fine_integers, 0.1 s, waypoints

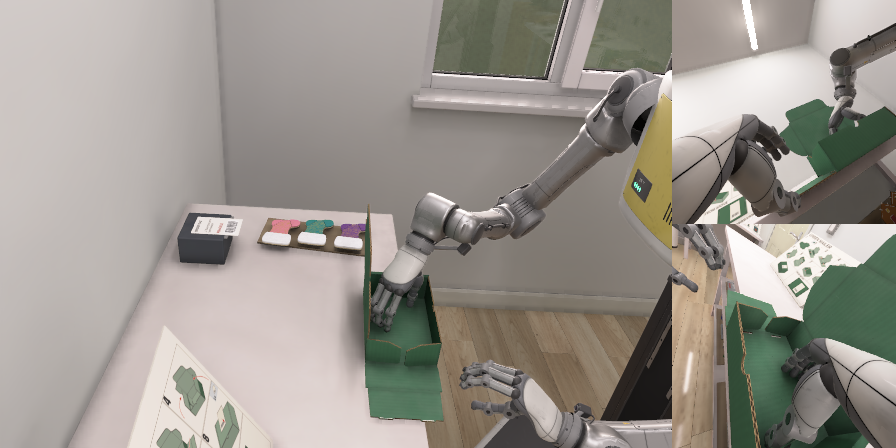R 548 -38 818, 0 0 -100, 67 74 0, 83, tips 11 2 134, 25 101 136, 6 101 134, -11 103 131. L 432 187 841, 82 -40 -41, -39 14 -91, 55, tips 13 -15 134, 25 -86 135, 6 -86 136, -11 -86 132. Base. Camera 721 858 1598, -2 -85 -53, -100 -1 6
54750,-3843,81764,11358,29249,-2,8294,1063,218,13426,2459,10123,13556,616,10141,13430,-1102,10326,13129,43163,18666,84124,-12440,18864,-12517,5467,1274,-1510,13426,2513,-8581,13534,650,-8615,13573,-1112,-8641,13162,0,0,0

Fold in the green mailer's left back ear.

54583,-3996,80548,11646,29298,-381,8342,1013,266,13427,2470,10040,13608,626,10066,13548,-1177,10342,13206,44163,18677,81124,-12462,17375,-12692,5473,1271,-1394,13346,2529,-8765,13643,661,-8596,13586,-1109,-8620,13170,-4,-33,-1
